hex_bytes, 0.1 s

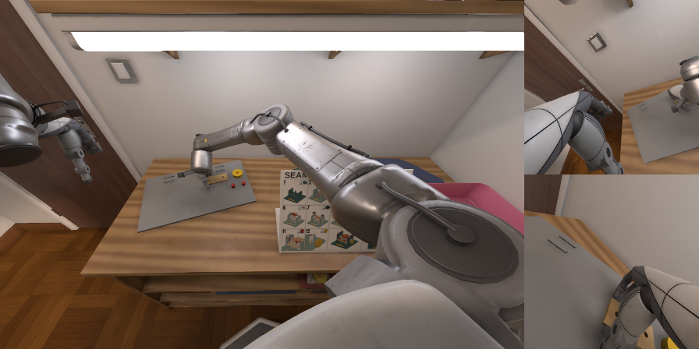R -271 639 606, 0 100 1, -32 -1 95, 35, tips 14 16 124, 16 86 125, 7 47 80, -11 44 71. L -422 292 343, 0 100 0, 50 0 -86, 104, tips 9 10 133, 25 -112 135, 6 -113 135, -11 -113 131. Base. Head -30 44. Camera 654, 0 70 71, 100 0 0

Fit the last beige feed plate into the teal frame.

800800800800800800D5B8008008008007F47FE8008008008008008008017FA803800800800000800800800800800800800800800800800800800800800800800
